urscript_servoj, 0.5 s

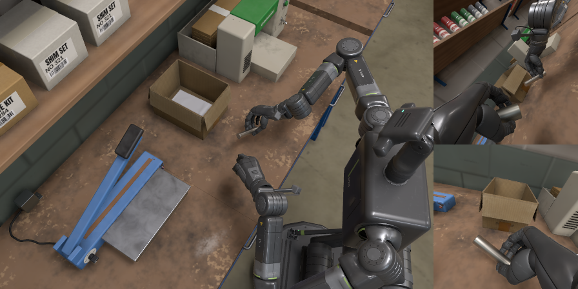R joints 84 77 -93 139 36 -71 116, 413 -263 92, 28 33 -90, 82 -57 4, 14, tips 16 29 124, 23 59 125, 3 57 125, -12 56 122, -28 55 109. L joints 56 30 -51 128 47 -62 16, 412 -36 178, 36 -34 -87, -38 79 -47, 25, tips 16 -25 124, 24 -66 126, 6 -66 125, -10 -43 56, -22 -41 51. Torso joints 321. Camera 399 576 1294, 9 -52 -85, -98 -20 2
servoj([1.4746, 1.3399, -1.6307, 2.4308, 0.6291, -1.2425, 2.0192]) # right
rq_move(218) # right
set_thumb([0.016, 0.029, 0.124]) # right
set_index([0.023, 0.059, 0.125]) # right
set_middle([0.003, 0.057, 0.125]) # right
set_ring([-0.012, 0.056, 0.122]) # right
set_little([-0.028, 0.055, 0.109]) # right
servoj([0.9741, 0.5323, -0.8835, 2.2304, 0.8214, -1.0803, 0.2759]) # left
rq_move(187) # left
set_thumb([0.016, -0.025, 0.124]) # left
set_index([0.024, -0.066, 0.126]) # left
set_middle([0.006, -0.066, 0.125]) # left
set_ring([-0.010, -0.043, 0.056]) # left
set_little([-0.022, -0.041, 0.051]) # left
set_torso([0.321])

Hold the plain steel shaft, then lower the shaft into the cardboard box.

servoj([1.4347, 1.2812, -1.6054, 2.4367, 0.5068, -1.0681, 2.1519]) # right
rq_move(255) # right
set_thumb([0.017, 0.064, 0.109]) # right
set_index([0.020, 0.039, 0.117]) # right
set_middle([0.005, 0.047, 0.120]) # right
set_ring([-0.012, 0.052, 0.120]) # right
servoj([0.9970, 0.6829, -0.8235, 2.2690, 0.8248, -0.8402, 0.0056]) # left
rq_move(226) # left
set_thumb([0.019, -0.050, 0.116]) # left
set_index([0.022, -0.051, 0.121]) # left
set_middle([0.005, -0.055, 0.121]) # left
set_ring([-0.010, -0.043, 0.055]) # left
set_little([-0.021, -0.041, 0.052]) # left
